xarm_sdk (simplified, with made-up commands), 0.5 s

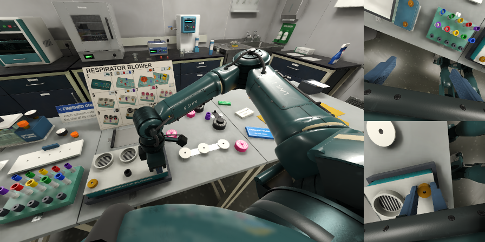R 338 -57 74, 0 0 -100, -99 15 0, 25. L 373 424 265, 0 0 -100, 0 -100 0, 110. Base. Head -26 41. Camera 105 -37 477, 68 -33 -66, -43 -90 0
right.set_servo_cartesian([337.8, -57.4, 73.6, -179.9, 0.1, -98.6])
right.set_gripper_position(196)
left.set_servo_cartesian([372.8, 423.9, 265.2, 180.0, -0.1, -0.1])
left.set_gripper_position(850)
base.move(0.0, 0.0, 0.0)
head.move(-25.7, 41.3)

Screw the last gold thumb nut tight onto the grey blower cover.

right.set_servo_cartesian([338.0, -57.4, 73.6, -179.9, 0.2, -158.8])
right.set_gripper_position(130)
